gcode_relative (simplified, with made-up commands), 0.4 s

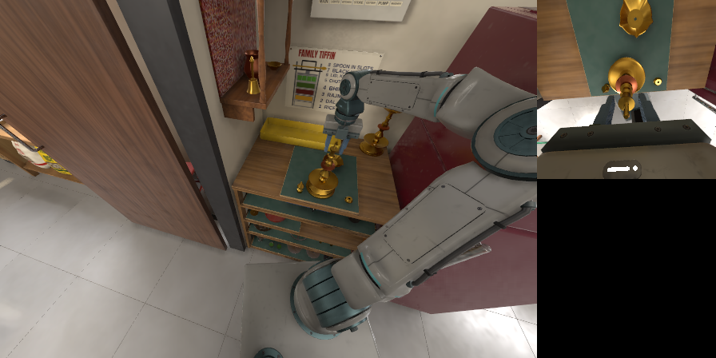R 497 -110 242, 0 0 -100, -31 -95 0, 42. Base. Camera 1 147 671, 65 -2 -76, -4 -100 0

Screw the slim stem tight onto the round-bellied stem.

G91 G1 X0.1 Y0.2 Z0.2 A0.0 B0.0 C0.3 S0.1
